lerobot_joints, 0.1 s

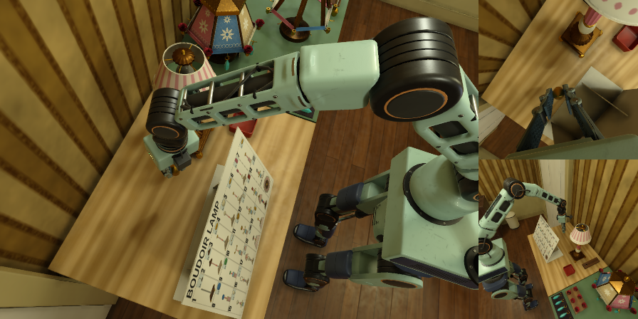R joints -15 48 -5 79 -1 49 50, 630 107 210, 8 -6 -100, -60 -80 0, 25. Torso joints 442. Base. Camera 457 373 929, 3 -43 -90, -95 -30 11
{"j1.pos": -15.1, "j2.pos": 48.3, "j3.pos": -4.7, "j4.pos": 78.8, "j5.pos": -1.1, "j6.pos": 49.4, "j7.pos": 49.8, "grip.pos": 18, "t1.pos": 442.2, "forward.pos": 0.0, "left.pos": 0.0, "turn_left.pos": 0.0}

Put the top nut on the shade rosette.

{"j1.pos": -13.3, "j2.pos": 44.2, "j3.pos": -3.9, "j4.pos": 77.0, "j5.pos": -1.8, "j6.pos": 55.1, "j7.pos": 45.1, "grip.pos": 15, "t1.pos": 442.2, "forward.pos": 0.0, "left.pos": 0.0, "turn_left.pos": 0.0}
